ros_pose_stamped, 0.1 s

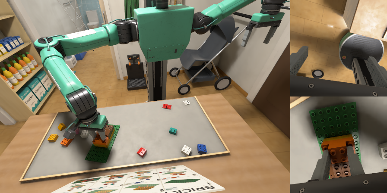R 591 -425 74, 1 0 -100, -34 -94 -1, 30. L 397 370 320, 0 0 -100, 0 -100 0, 110. Base. Camera 954 -251 567, -76 9 -65, 17 98 -7
right_pose: {position: {x: 0.5911, y: -0.4248, z: 0.0737}, orientation: {x: -0.985, y: 0.172, z: -0.005, w: 0.003}}
right_gripper: {position: 0.0303}
left_pose: {position: {x: 0.3965, y: 0.3700, z: 0.3196}, orientation: {x: 1.000, y: 0.000, z: -0.001, w: 0.001}}
left_gripper: {position: 0.1100}
base: {forward: 0.0000, left: 0.0000, turn_left: 0.000}

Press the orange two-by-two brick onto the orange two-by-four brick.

right_pose: {position: {x: 0.5909, y: -0.4247, z: 0.0716}, orientation: {x: -0.985, y: 0.172, z: -0.004, w: 0.003}}
right_gripper: {position: 0.0423}
left_pose: {position: {x: 0.3981, y: 0.3692, z: 0.3197}, orientation: {x: 1.000, y: 0.000, z: -0.001, w: 0.000}}
